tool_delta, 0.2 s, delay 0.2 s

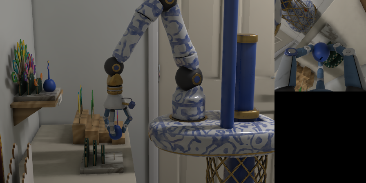R -88 467 1518, 1 100 0, -95 1 -30, 44, tips 0 -27 146, 26 16 146, -27 17 146. Base. Camera 1394, 0 20 98, 100 1 0

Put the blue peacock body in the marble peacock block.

R477505542500500525486t500532482i461477473m539476473 B500500500
